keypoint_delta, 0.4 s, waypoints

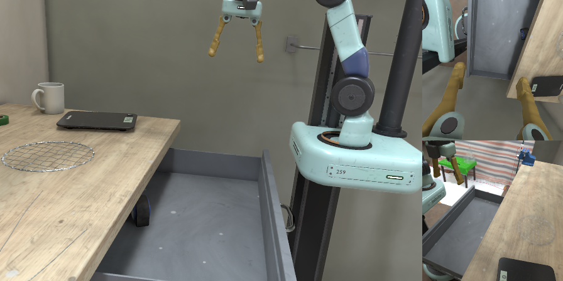R 65 63 884, -3 100 -1, -99 -3 16, 100. Camera 473, 2 30 95, 100 -8 0

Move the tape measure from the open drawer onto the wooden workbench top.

R508651466428510445473474544
